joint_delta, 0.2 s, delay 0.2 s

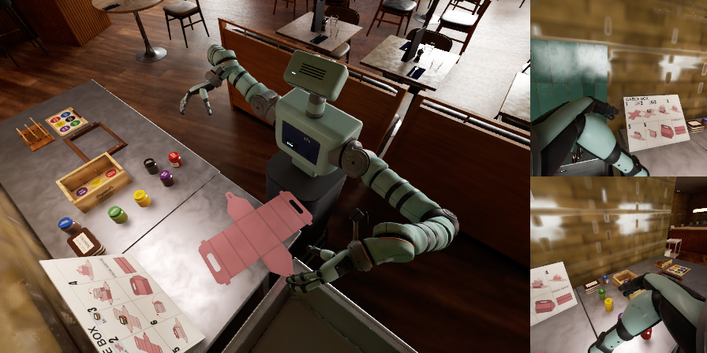R joints 13 108 44 136 -121 102 -85, 346 -267 1373, 58 48 -66, 64 -77 0, 81, tips 13 -10 103, 18 89 104, 3 90 105. L joints 40 92 -4 100 124 -61 66, 492 339 1363, 28 -73 -62, -96 -20 -20, 81, tips 13 10 103, 18 -89 104, 3 -89 105. Torso joints 334. Base. Camera 681 418 1953, -42 -43 -80, -71 71 -1

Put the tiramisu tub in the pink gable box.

R499499499499500499500500 L504499497499499499502500 B468436599
